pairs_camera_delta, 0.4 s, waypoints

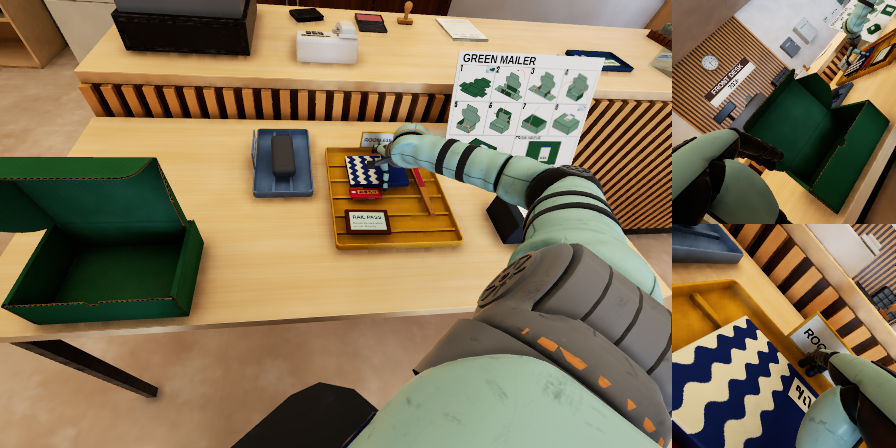R 118 -142 832, -9 57 82, -11 -82 56, 81, tips 12 -31 89, 18 110 89, 4 110 91. L -501 195 266, 2 26 96, -27 93 -25, 81, tips 13 10 103, 17 -89 104, 3 -89 105. Base. Head -41 46. Camera 1356, 9 -61 -79

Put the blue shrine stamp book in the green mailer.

R: position x=+0 y=+4 z=+5 rotation rx=-0.4 ry=-0.3 rz=-0.3 thumb thumb_x=+1 thumb_y=-1 thumb_z=+0 index index_x=+0 index_y=+0 index_z=+0 middle middle_x=+0 middle_y=+0 middle_z=+0 | L: position x=+0 y=+0 z=+0 thumb thumb_x=+0 thumb_y=+0 thumb_z=+0 middle middle_x=+0 middle_y=+0 middle_z=+0 | base forward=+0 left=+0 turn_left=+0.0
